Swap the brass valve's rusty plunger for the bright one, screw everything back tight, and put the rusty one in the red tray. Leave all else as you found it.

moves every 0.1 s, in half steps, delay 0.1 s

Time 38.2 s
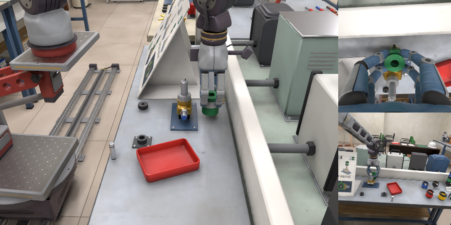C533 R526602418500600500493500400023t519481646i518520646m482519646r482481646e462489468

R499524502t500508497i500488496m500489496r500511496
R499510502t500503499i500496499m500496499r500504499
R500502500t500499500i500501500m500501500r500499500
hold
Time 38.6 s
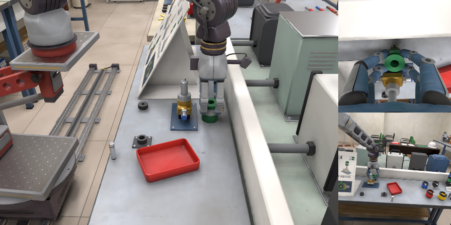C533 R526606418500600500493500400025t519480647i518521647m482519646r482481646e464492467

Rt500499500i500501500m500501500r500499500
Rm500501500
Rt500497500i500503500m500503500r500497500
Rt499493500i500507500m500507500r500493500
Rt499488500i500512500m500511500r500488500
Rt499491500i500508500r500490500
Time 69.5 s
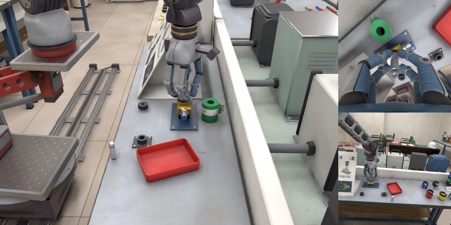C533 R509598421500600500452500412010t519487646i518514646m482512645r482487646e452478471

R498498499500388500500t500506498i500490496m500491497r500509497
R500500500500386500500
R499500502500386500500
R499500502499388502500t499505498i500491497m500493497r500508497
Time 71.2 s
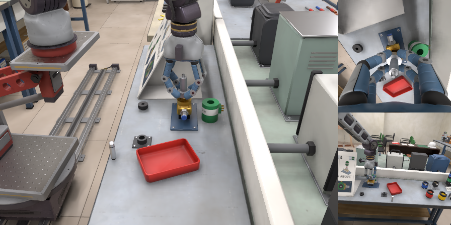C533 R509596421500600500596500471010t518487646i518513645m482512645r482487645e451477471

R500476500
R500470500
R498470499
R498474489
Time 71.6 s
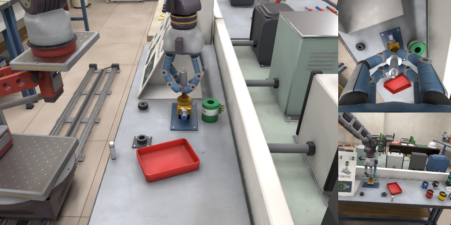C533 R509591421500600500596500471010t518487646i518513645m482512645r482487645e450476472

R494482476500498500500
R481500467500496500500
R463514462500494500500
R445532464499494502500
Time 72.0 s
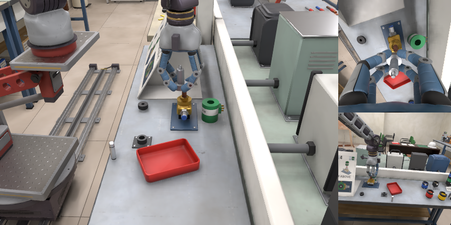C533 R506589416500600500596500473010t518487646i518513645m482512645r482487645e448475471

R432544470499494502500
R425554482500494500500
R425556495500494500500
R434554509500494500500
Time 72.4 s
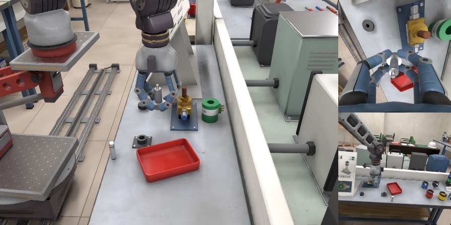C533 R491600410500600500597500477010t518487646i518513645m482511645r482487645e444476466

R445550520500496500500
R465540523500496500500
R485532518
R496524511
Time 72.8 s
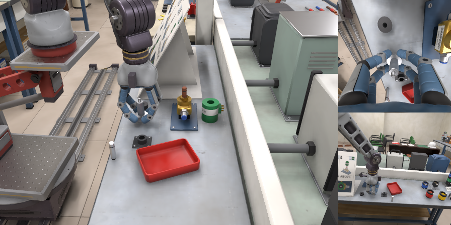C533 R481610414500600500598500481010t518487646i518513645m482511645r482487645e441476463

R499518504t500506498i501492498m501494498r501507498
R500510500t500502499i500497499m500498499r500502499
R500504500t500499500i500500499m500501500r500499500
Ri500500499
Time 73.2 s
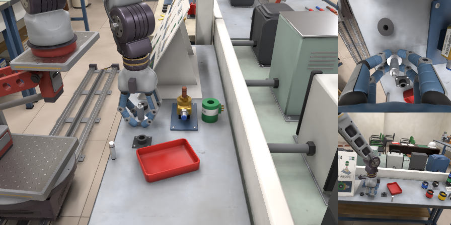C533 R481613415500600500598500481011t519486646i518514645m482512645r482486646e442478462

Rt500499500i500501500m500501500r500499500
Rt500499500i500501500
Rt500497500i500503500m500503500r500497500
Rt499492500i500507500m500508500r500493500
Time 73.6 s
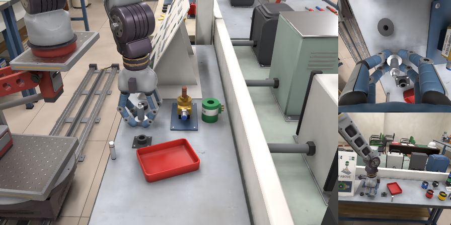C533 R481613415500600500598500481015t519485646i518515645m482514646r482485646e442478462

Ri500509501m500510500r500492500
Ri500506502m500507501
Rr500497501
hold
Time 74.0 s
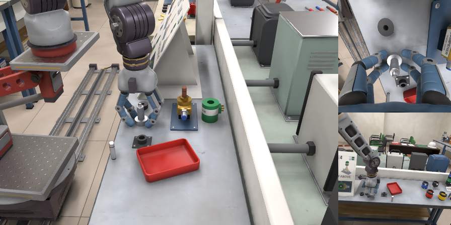C533 R481613415500600500598500481031t518477646i518523647m482523646r482477646e442478462

hold
R500482500
R500460500t500500501
R500436500
R500422500i500498500m500499500r500502500
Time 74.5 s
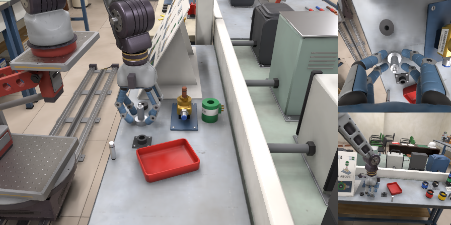C533 R481609415500600500598500481031t518477646i518523647m482523646r482477647e441475464

R506420500500496500500t500501500i500499500r500501500
R519426501500492500500t500505498i500493498m500494498r500506498
R544438502500490500500t500502500i500498500m500499500r500502500
R567452504499488502500t500501500i500498500m500499500r500502500
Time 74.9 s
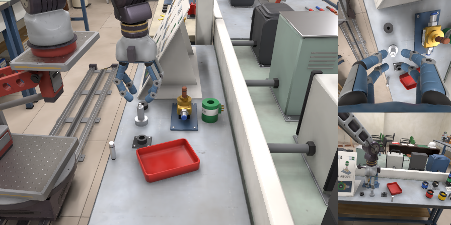C533 R483592415500600500599500484028t518478647i518521647m482522646r482478646e436468471

R585474507499486502500t500503499i500495499m500495499r500505499
R590490507500486500500t501500500i500499500m500501500r500501500
R580508503501486498500i500501500m500500501r500499500
R561522502501488498500t500499501
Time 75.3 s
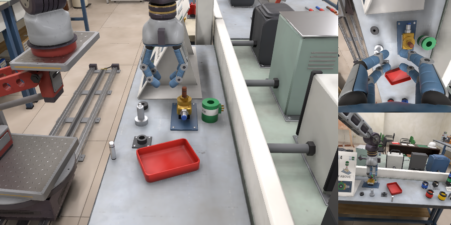C533 R500585416500600500600500494020t518481646i518517646m482518645r482483646e443471473

R535536503500490500500
R515540501500494500500
R504534500
R500524500
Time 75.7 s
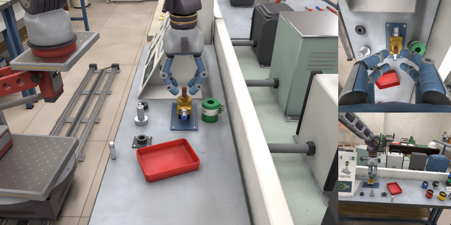C533 R508592417500600500600500501024t518480647i518519646m482520647r482480646e450477470

R500512500
hold
R500500500
Rt500502500i500499500m500498500r500501500
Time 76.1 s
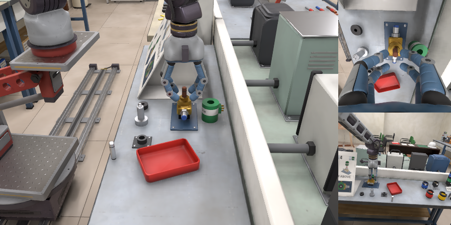C533 R508595417500600500600500501024t518480647i518520646m482520647r482480646e451479469

Rt500505500i500496500m500494500r500504500
hold
Rt500505500i500496500m500494499r500504500
Rt500505500i500496500m500494499r500504500
Rt500505500i500496500m500494500r500504500
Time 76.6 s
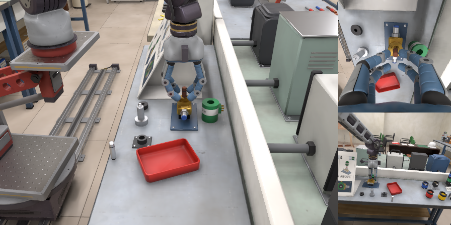C533 R508595417500600500600500501015t518485647i518516646m482515647r482484646e451478469

Rt500505500i500496500r500504500
Rt501500500i500501500m500496500r500504500
Rm500495500r500504501
Rm500495500r500504501
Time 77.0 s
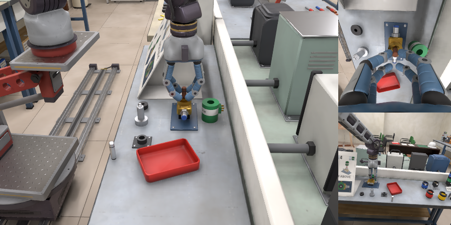C533 R508595417500600500600500501010t518489647i518515647m482509647r482488646e451478469

Ri500499500r500505500
Rt499500500r500506500
Rt499505498i500494498m500495497r500506497
Rt499508497i500489496m500489495r500510495
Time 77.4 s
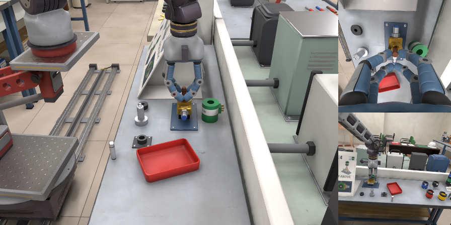C533 R508595417500600500600500501011t519488647i518515647m482506647r482492647e451478469

Rt500508497i500489496r500510495
Rr500510495
Rm500490495
hold
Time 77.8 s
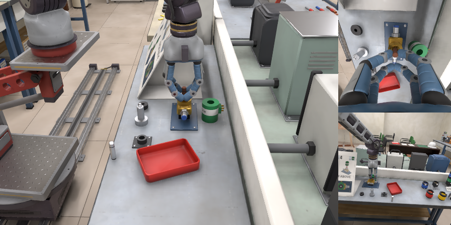C533 R508595417500600500600500501008t518490646i518513646m482504646r482493647e451478469

hold
R500488500
R500476500
R500468500
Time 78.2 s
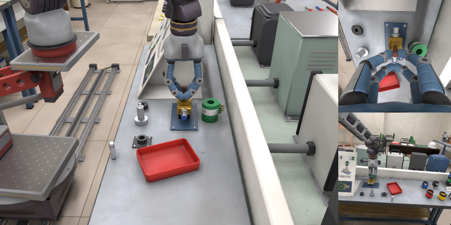C533 R508593417500600500600500501008t518490646i518513646m482504646r482493646e451478470

R500468496500498500500
R496476481500494500500
R491488462500492500500
R486500441500490500500
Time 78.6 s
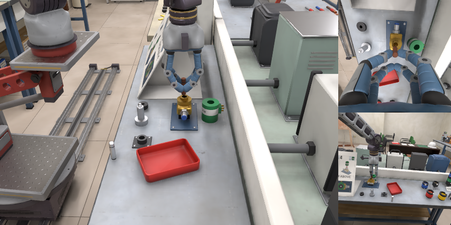C533 R508588414500600500600500504008t518490646i518513646m482504646r482493646e449476470

R483508427500490500500
R481516416500492500500
R480520409500492500500
R480522409500492500500
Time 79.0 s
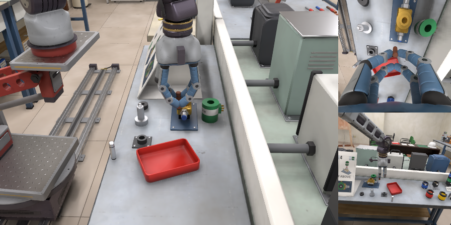C533 R504590397500600500599500511008t518490646i518513646m482504646r482493646e449482462

R479522410499492502500
R481522416497492501500
R484522425498492499500
R486516441500492500500
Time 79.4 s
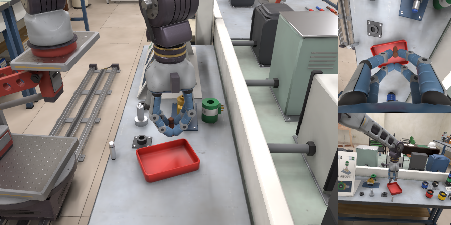C533 R500595378500600500599500517008t518490646i518513646m482504646r482493646e449494450

R490512460500494500500
R495506479
R499502491498498499500
hold
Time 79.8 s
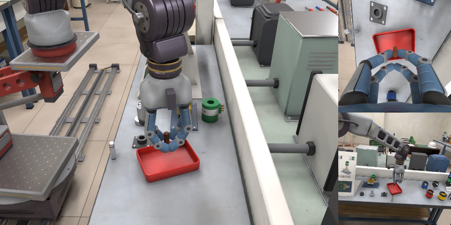C533 R498597371500600500598500521008t518490646i518513646m482504646r482493646e448501444

hold
hold
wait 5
R500508500484500496500
R500516500468500494500
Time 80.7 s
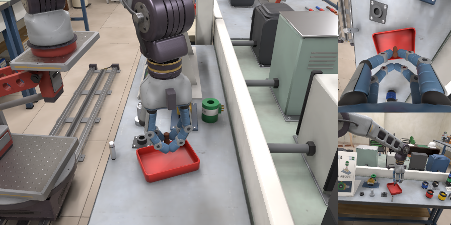C533 R498597370500600500598500521008t518490646i518513646m482504646r482493646e448501444

R501518503462500492500
R501522503462500492500
R499520502462500492500
R500520504464500493500
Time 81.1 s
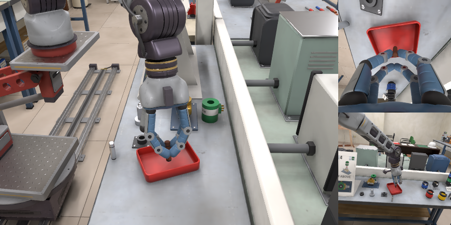C533 R498601370505597474598500521008t518490646i518513646m482504646r482493646e447491451

R499518515477500493500
R497516525
R495514524
R495520518
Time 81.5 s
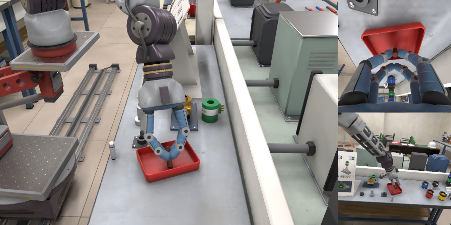C533 R498605372510590458598499521008t518490646i518513646m482504646r482493646e447487455

R495520513
R498518510t500505498i500493497m500493497r500507497
R498512506t500502499i500498499m500497499r500503499
Rt500499500i500501500m500501500r500499500
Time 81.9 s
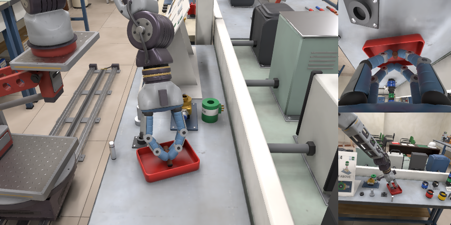C533 R497608376509590458598500521007t518490646i518513646m482504646r482493646e448487456

hold
Rt500498500i500501500m500501500r500499500
Ri500502500m500501500
Rt500497500i500503500m500503500r500497500
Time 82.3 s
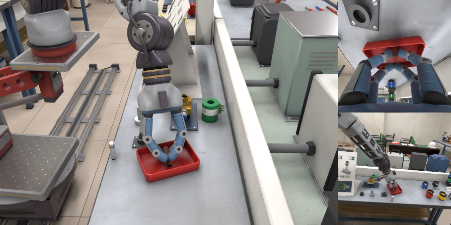C533 R497609376509590458598500521010t518489646i518514646m482506647r482491647e448487455

Rt500495500i500506500m500507500r500493500
Rt500495500m500510500r500493500
Rt500497500i500503500
Ri500500501r500497500
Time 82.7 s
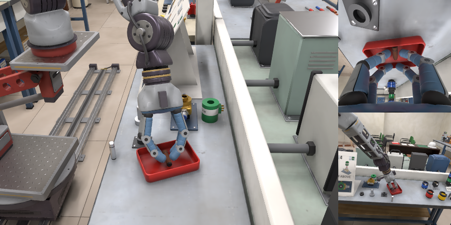C533 R497609376509590458598500521019t518484646i518519646m482511647r482486647e448487455

Ri500498500
Ri500497500
hold
hold
R500494496516500504500
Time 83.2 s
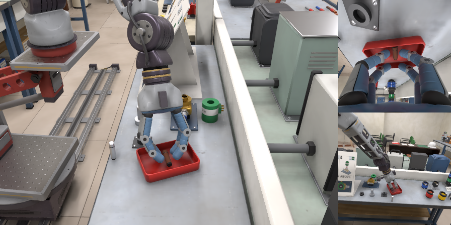C533 R497609376509590458598500521019t518483646i518518646m482517647r482483647e448487455

R501486492529500507500
R503482493538500508500
R504482495538500508500
R502484494538500508500
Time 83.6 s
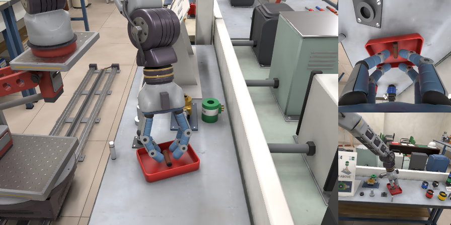C533 R497607375505597475598500521018t518483646i518517646m482517647r482483647e448491452

R498484495538500508500t500498500i500502500m500502500r500498500
R482486497524500505500t500497500i500503500m500503500r500497500
R459490501508500501500m500503500
R436484505
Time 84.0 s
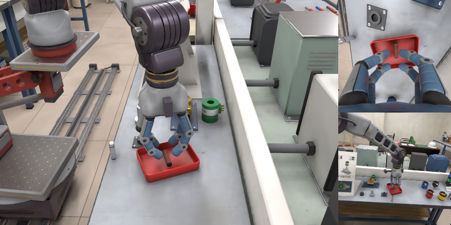C533 R496603375500600499598500521021t518481646i518518646m482518647r482482647e448499445

R419482505
R412478505
R416482506
R431488506
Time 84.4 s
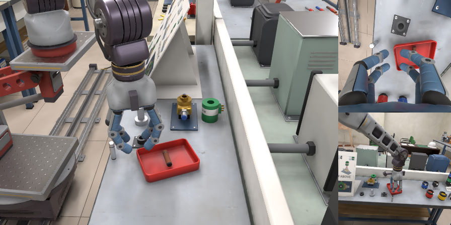C533 R480600376501600500598499521024t518480646i518520646m482520647r482480647e438489447

R452496503
R473502503501500503500
R489502502
R496502500
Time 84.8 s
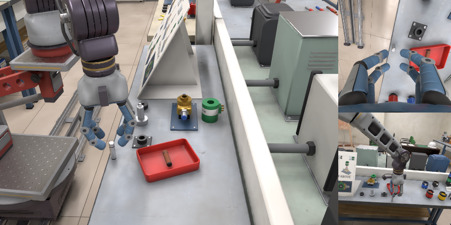C533 R468598377500600500598500521024t518480646i518520646m482520647r482480647e432484448

hold
hold
R501510496
R502516494
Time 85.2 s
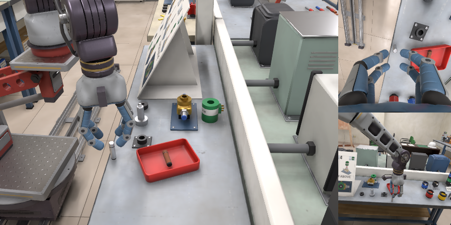C533 R468598377500600500598500521024t518480646i518520646m482520647r482480647e432484448

R500514496
R498506499
R500514500
R502524501
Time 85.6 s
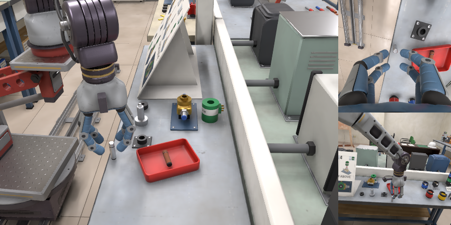C533 R468601376500600500598500521024t518480646i518520646m482520647r482480647e433486447

R500524500
R500516500
R500508500
R500504500
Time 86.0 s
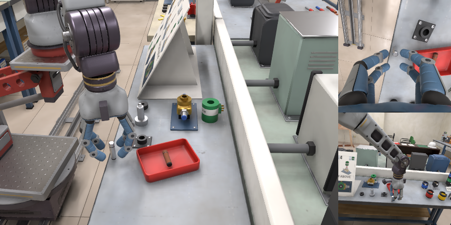C533 R468605376500600500598500521024t518480646i518520646m482520647r482480647e433488445

hold
R500500500t500501500i500499500m500498500r500502500
Rt500504500i500495500m500495500r500506500
Rm500495500
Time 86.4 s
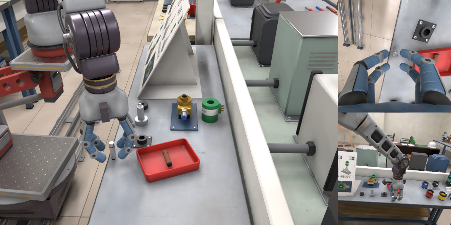C533 R468606376500600500598500521023t518480646i518520646m482519647r482481647e434488445

Rt500504500i500495500m500495500r500506500
Rt500504500i500495500m500495500r500506500
Rt500504500i500495500m500495500r500506500
Rt500504500i500495500m500495500r500506500
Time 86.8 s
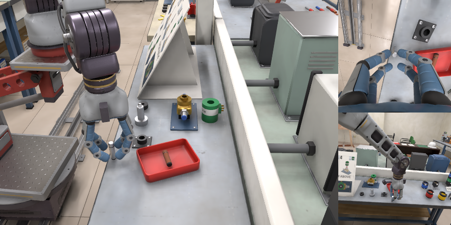C533 R468606376500600500598500521012t518486646i518514647m482513647r482488647e434488445

Rt500504500i500495500m500494500r500506500
Rt500499500i500500499m500494500r500505500
Rt500501499i500498499m500497499r500502499
Rt500504498i500493497m500495497r500506497
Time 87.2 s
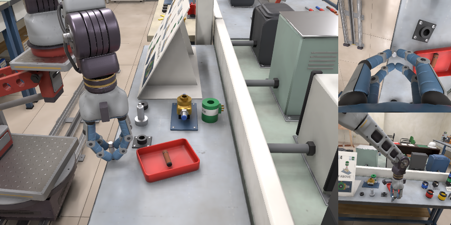C533 R468606376500600500598500521010t518487647i518513647m482508647r482493647e433488445

Rt500509497i500488496m500491495r500510495
Rr500510495
hold
hold
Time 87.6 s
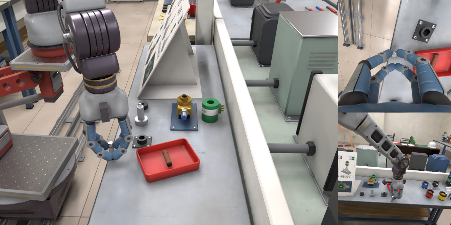C533 R468606376500600500598500521007t518488646i518511647m482507646r482495646e434488445

R500480500
R502460501
R508444507
R518442520
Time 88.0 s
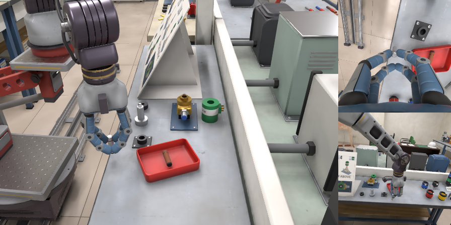C533 R468600377500600500598500521007t518488647i518511647m482507646r482495646e433486447

R538442536
R553452551
R562464561
R567474566
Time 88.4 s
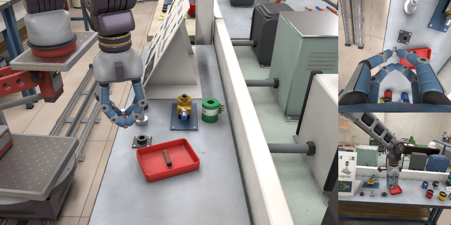C533 R477589385500600500598500521007t518488647i518511647m482507646r482495646e434479454

R570482570
R570486570
R570492568
R570496568
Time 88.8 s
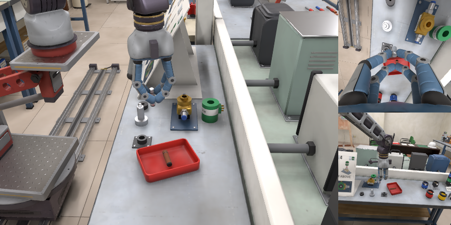C533 R492585400499600500598501521007t518488646i518511647m482507646r482495646e440475463

R567502565
R559504559
R543504544
R530504529
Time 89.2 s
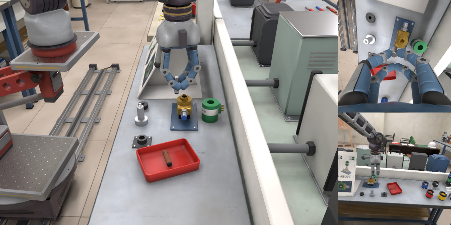C533 R506585414499600500598501521007t518488646i518511647m482507646r482495646e447475470

R518504515501500498500
R508502507
R501500503
hold
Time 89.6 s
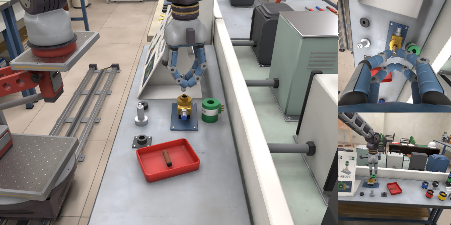C533 R509586417500600500598500521007t518488646i518511647m482507646r482495646e449475472

hold
hold
R502512501
R504524501
R504522501
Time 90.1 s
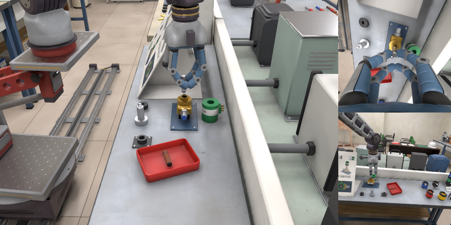C533 R510588417500600500598500521007t518488646i518511647m482507646r482495646e449476472

R500510500
R500506500
R500508500
R500508500
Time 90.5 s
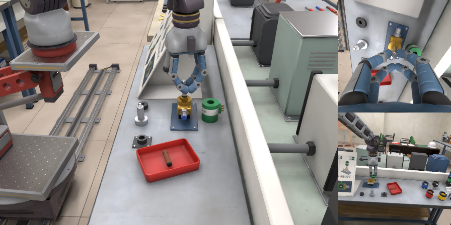C533 R510590417500600500598500521007t518488646i518511647m482507646r482495646e450477471

R500506500
hold
hold
R500500500
hold
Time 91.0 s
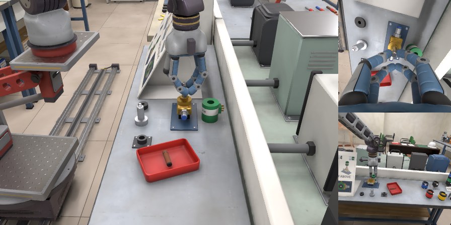C533 R510592417500600500598500521007t518488646i518511647m482507646r482495646e451477470

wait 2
R500502500
R500508500
R500516500
R500516500
R500512500t500505498i500492497m500494497r500507497
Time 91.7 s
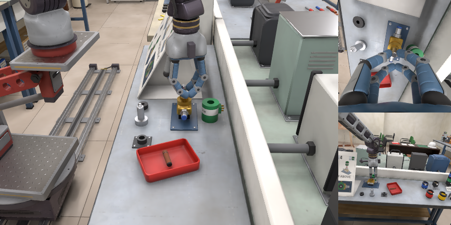C533 R510594417500600500598500521007t518488646i518511647m482507646r482495646e451478470

R500506500t500502499i500497499m500498499r500502499
Rt500499500i500501500m500501500r500499500
hold
R500502500t500499500i500501500m500501500r500499500
